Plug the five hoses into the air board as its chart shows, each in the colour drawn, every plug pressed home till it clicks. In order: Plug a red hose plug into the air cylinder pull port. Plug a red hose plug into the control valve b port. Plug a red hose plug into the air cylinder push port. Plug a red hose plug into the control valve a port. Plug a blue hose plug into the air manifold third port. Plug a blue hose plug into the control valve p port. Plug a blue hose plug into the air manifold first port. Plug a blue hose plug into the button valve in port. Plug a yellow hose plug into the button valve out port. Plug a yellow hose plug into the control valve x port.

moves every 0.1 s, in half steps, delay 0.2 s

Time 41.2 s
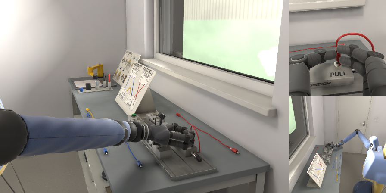C516 R547614503595518526524512404002t500486661i515506661m485514663e425559380

R501512502
R501502502
R499492503
R499480503
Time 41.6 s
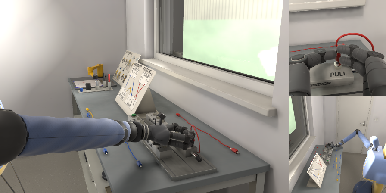C516 R547614503595518526524512404002t500486661i515506661m485514663e424559380

R499470503e495486498
R494466501t500520486i500487491m500480488
R486468502t500517488i500490493m500482490
R481474502
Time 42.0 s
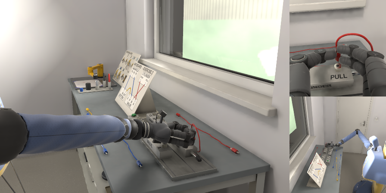C516 R547611503595519526524511404002t500486661i515506661m485514663e424557379

R487484501
R494492501
hold
hold
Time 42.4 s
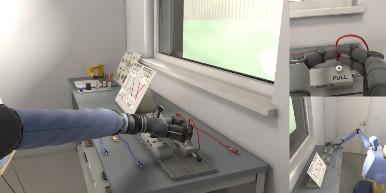C516 R545607503595519526524511404002t500486661i515506661m485514663e422555378

R499498503496500511500
R499500503493500519500
R496498502493500523500t500518487i500489492
R497500499491500524500t500520486i500487491m500480488
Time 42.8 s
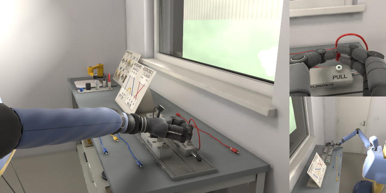C516 R545607503594522526524511404002t500486661i515506661m485514663e422554378

R497500499491502524500t500522484i500486490m500479487
R498500501491502524500i500485490m500478487
R498504501
R501506502
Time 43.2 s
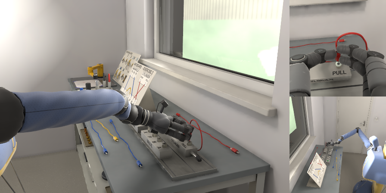C516 R545608503589538525522510403002t500486661i515506661m485514663e423547382

R503510501499500503500t500521485i500486491m500479488e505496506
R503508503t500518488i500489493m500482490e508500507
R500508504t500517488e505508502
R497510503
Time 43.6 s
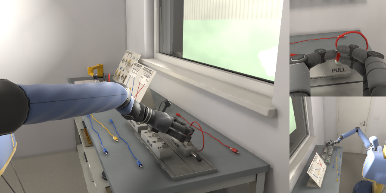C516 R545610502587544523522509403002t500486661i515506661m485514663e425544384

Rt500518487i500489492
Rt500520486i500487491m500480488
R498504501t500522484i500486490m500479487
Ri500485490m500478487
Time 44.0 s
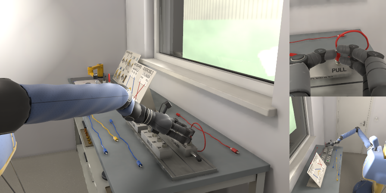C516 R545611503587544523522509403002t500486661i515506661m485514663e425544385

hold
R496506502
R496512502
R498518501
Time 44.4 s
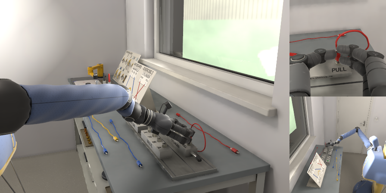C516 R545612503586544523522509403002t500486661i515506661m485514663e425545385

R498522501
hold
hold
hold
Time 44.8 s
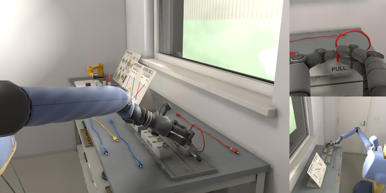C516 R545614503587544523522509403002t500486661i515506660m485514663e425546385

R498510501i500486490m500479488
R500506500t500516488i500492493m500484490
R500502500t500505495i500503498m500495495
R498498501t500496497i500510499m500503497
R490486498t500495499i500512501m500504498
R479472497t500495499i500512501m500504498
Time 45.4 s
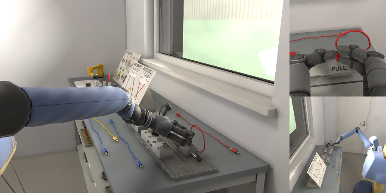C516 R545614503586544524522509403002t500486660i515507660m485514662e425546385

R466456498i500506501m500503500
R462450504500500504500t500499500i500501500m500501500e485474496
R466460537498500519500e511444534
R477474570498500534500e539424577
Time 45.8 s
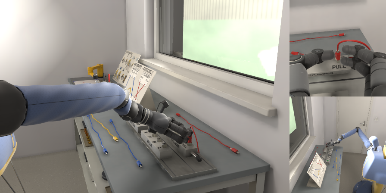C516 R542609502586544524522509403015t500481659i515519660m485518659e423544383

R489490591497500546500
R497500594495500553500
R503506593496500554500
R505510592497500552500
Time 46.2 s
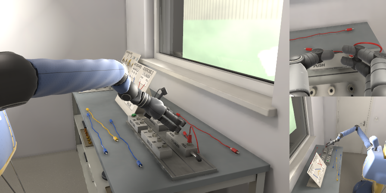C516 R536604514575562524520513403015t500480659i515518660m485518660e429530396

R505512592497498552500e561476628
R506514592497498552500e560484637
R511518592496498550500
R513526586497498547500
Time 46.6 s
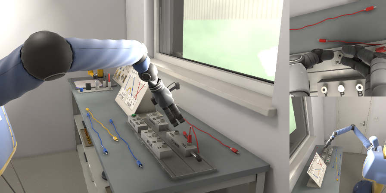C516 R537608534545586523514518403015t500480659i515518660m485518660e442522422

R515532577498500543500
R516534570499500540500
R515534561499498527500
R512530551499500512500
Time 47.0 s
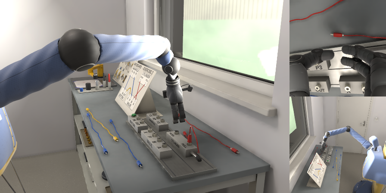C516 R539614552512597521508520402015t500480659i515518660m485518660e454523454

R505516531499500503500
R500506513
hold
hold
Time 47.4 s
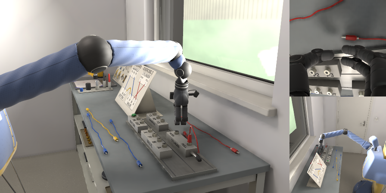C516 R542621563498598520506521402015t500480659i515518660m485518660e458529473

R513516500500498500500
R528538498
R530552499500496500500
R524550500501496497500
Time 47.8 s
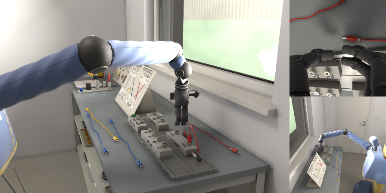C516 R543622563498598521507521402015t500480659i515518660m485518660e459530474

R514542502
R505534502
R501518502
hold
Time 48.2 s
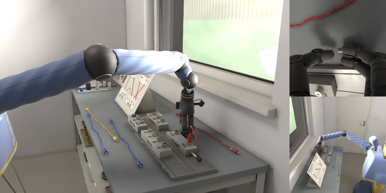C516 R549633563498598521509521403015t500480659i515518660m485518660e462536478

Ri500501502m500501502
Ri500502502
R502506504i500502503m500502503
R515504504i500503503
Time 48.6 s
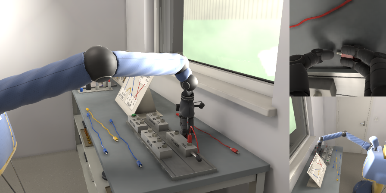C516 R549634563499598520509520402013t500480659i515516658m485516658e462537478

R528500505m500503504
R536500506i500504503
R533498505
R520484504m500503503
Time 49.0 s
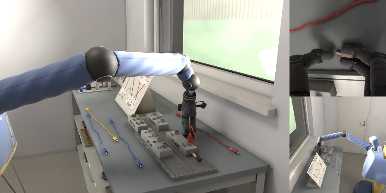C516 R552634563498598520509520402013t500480659i515516659m485516659e462538482

R505466502500502500500
R497460499499512503500
R496466500501522506500i500499499m500499498
R498480501500534511500
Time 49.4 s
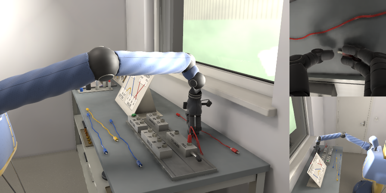C516 R557631564498598521508521402016t500480659i515519662m485519662e462538489

R500486500500544513500i500498498e501512526
R498488501500548513500i500499499e500506520
R495484498500548513500e502504519
R495484498500548515500e501502522
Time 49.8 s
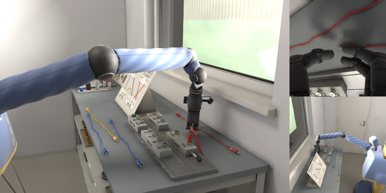C516 R557626563496598522483521404015t500480659i515518661m485518660e462538491

R497488497500548515500e501504517
R497488497500548513500e502506510
R497488497500548513500e501504508
R494488496500546513500e502504505
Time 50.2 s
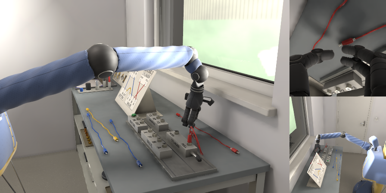C516 R557624563494597524447517417015t500480659i515518660m485518660e461536492

R494488496500546515500e501502502
R495488494500548515500e503506497
R495490494500548513500e506512493
R494492492500546513500e504506489
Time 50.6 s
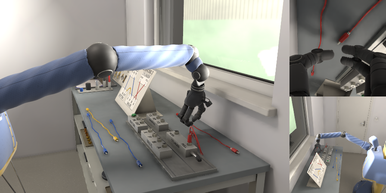C516 R557622562493596526420510441015t500480659i515518660m485518660e461535490

R493492490500546515500e504510485
R494490492500548515500e504514480
R493494490500548513500e503508479
R491496491500546513500e505512478
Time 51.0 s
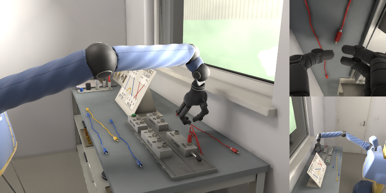C516 R556620560493595529403500474015t500480659i515518660m485518660e461535485

R492496488500544513500e504510474
R489502481500530509500e501504469
R487504477500516504500e499502468
R491504484e501506484
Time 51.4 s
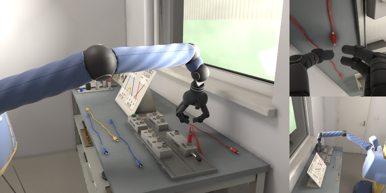C516 R555620558494595532401490509015t500480659i515518660m485518660e461536477

Re503506501
hold
hold
hold
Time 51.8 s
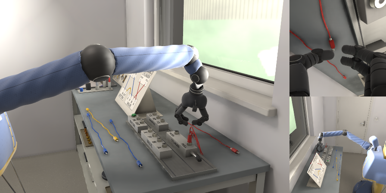C516 R554621555494595532402488517015t500480659i515518660m485518660e461535471

hold
R497496499
hold
hold
hold
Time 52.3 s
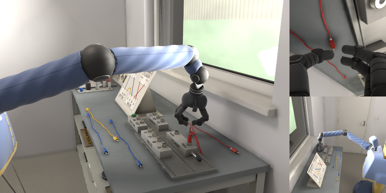C516 R554621554494595532402488516015t500480659i515518660m485518660e461535471

R503520503500490500500t500496500i500505500m500505500
R512542503501482502500
R516552506501480502500i500504500
R511548506500482500500
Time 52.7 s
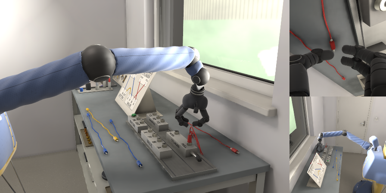C516 R555624554492594532401488511018t500479659i515520660m485519660e461536473

R503540503
R500530500499498498500
R497516499
hold
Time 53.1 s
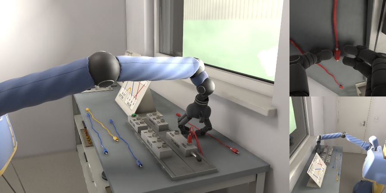C516 R557634555488594531401487501023t500477659i515522660m485522660e463542482

Rt500499501
hold
Rt500505501i500496501m500495500
R496502502
R496500502m500495500
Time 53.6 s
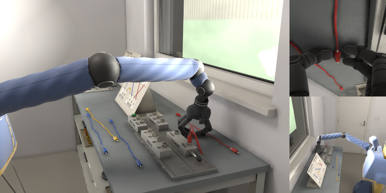C516 R557635555489594531401488501023t500477658i515522660m485522660e464543481

Rt500503500i500495500m500494499
Rt500503500m500495500
Ri500495501m500495500
Rt500503500i500496501m500499500
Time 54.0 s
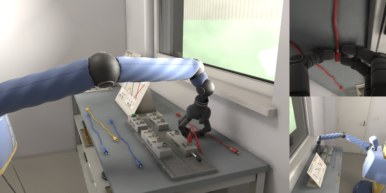C516 R557635555488594531401487501012t500482659i515518659m485516660e464543482

Rt500498500i500496501
Ri500496501
Ri500496501
Ri500496501m500501500
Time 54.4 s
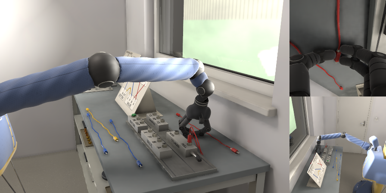C516 R557635555488594531401487501008t500483659i515513659m485514660e464543482

Ri500496501
Ri500496501
Rt500504498i500499500m500497499
hold
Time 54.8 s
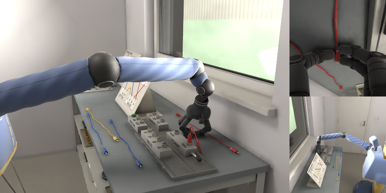C516 R557635555488594531401487501008t500481659i515509659m485515660e464543482

hold
Rt500503499m500497499
Ri500499500
hold
hold
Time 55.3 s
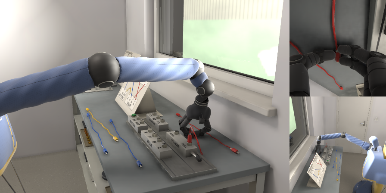C516 R557635555488594531401487501006t500483658i515509659m485514660e464543482

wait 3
R496484502
R494464501
R486442498498494495500t500503499m500496499
R480430494495488489500t500504498i500498499m500496498
R473436488490480478500m500496498
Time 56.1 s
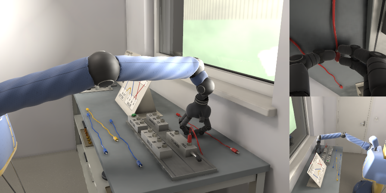C516 R557632555488594531401487501005t500484658i515509659m485514660e463541482

R469448485486472469500t500505498i500497499m500495498
R469456479484468465500t500506498
R467462476482468464500t500506497i500496498
R465466472483468464500t500507497i500495498m500494497
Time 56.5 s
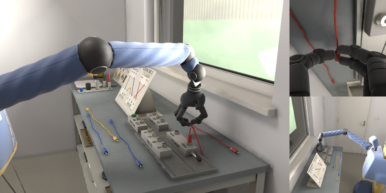C516 R553619552499597524401502487005t500484658i515509659m485513660e458527472

R463468471483466464500t500507496m500493497
R464470468483466464500t500508495i500494497
R464472470484468465500t500509495m500492496e459454444
R464472468484468465500i500493497
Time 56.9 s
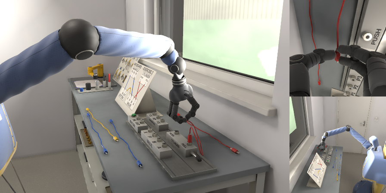C516 R546612545522597513411526461004t500484659i515509660m485513661e449514457

R463472466484468465500t500510494i500493496m500491495
R462476465482468464500i500492496e472496425
R463476466482466464500t500511493m500490495e484528411
R466476465484466465500e483536404
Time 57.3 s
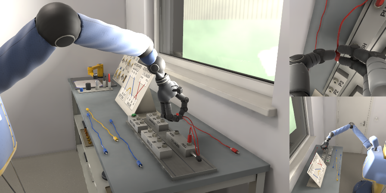C516 R539606538544589510433540438004t500484659i515509660m485513661e440504443

R466476465484468465500t500512493i500491495m500489495e474522413
R465474466483468464500e465512417
R463476466483466464500t500513492i500490494m500489494e458516413
R464478464483466464500t500514492m500488494e462538401
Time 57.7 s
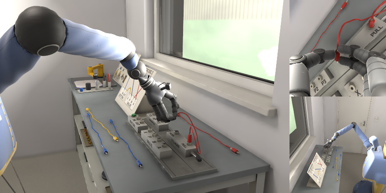C516 R533602530564576513463545419004t500484659i515509660m485513661e434508424

R466480463486468465500e468572387
R467484460485468463500e463586381
R466488458483466464500t500515490i500488493m500487492
R465494461483466464500
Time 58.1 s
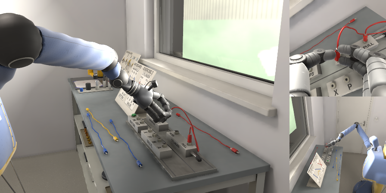C516 R525596522578559523497539408004t500484660i515509661m485513661e426515404

R466504465486466465500t500516490m500486492
R475526474487468466500
R486546484489472470500t500517489i500487492m500485492
R495554494494482481500
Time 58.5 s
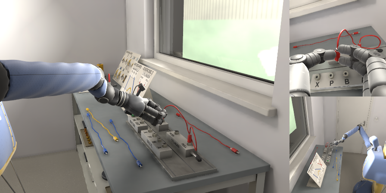C516 R518595514584541536528524407004t500485660i515509661m485513661e415534380

R499548498500492491500t500518488i500486491m500484491e490578469
R499528503e496556482
Rt500517489i500487492m500485492e495528489
Rt500516490
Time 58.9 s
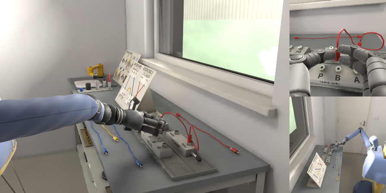C516 R517606512584532544543513410004t500485660i515509661m485513661e411552370

R498496501500498500500
R498498501
hold
hold
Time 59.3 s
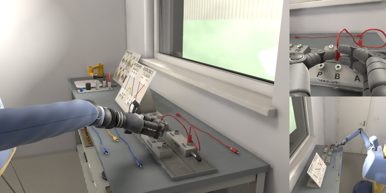C516 R517607512584531545543513411004t500485660i515509661m485513661e410555369

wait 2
R499496503
R500496504499500498500
hold
R496498502
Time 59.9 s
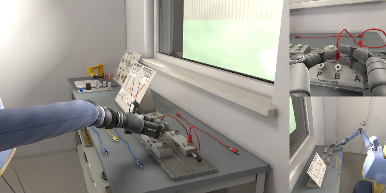C516 R517607512583531546544513411004t500484660i515509661m485513661e410555369

hold
R494500501497500497500
R487506500489500494500
R484510499486500493500
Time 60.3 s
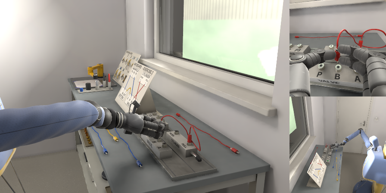C516 R517607512584531546544513411004t500484660i515509661m485513661e410555369

R488510499
R496510502497500499500
R504510505
R504510505
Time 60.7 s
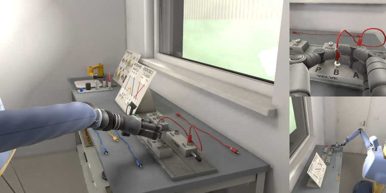C516 R515610512585531543544505410004t500484660i515509661m485513661e411556369

R501510502
R496508502t500517489
Rt500519487i500486491m500484491
R498504501t500521486i500484490m500482490
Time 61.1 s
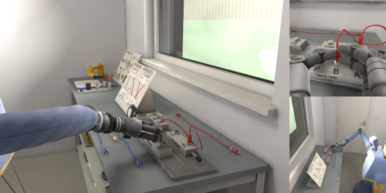C516 R515612512585531543544505410004t500484660i515509661m485513661e412557369

Rt500521485i500483489m500481489
hold
R498500501t500522485
R498506501
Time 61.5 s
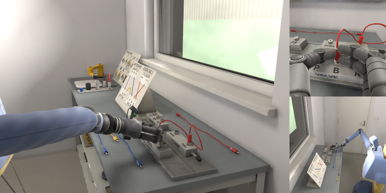C516 R515613512585531543544505410004t500484660i515509661m485513661e412557369

R498512501
R498518501e503506501
R499520503
hold
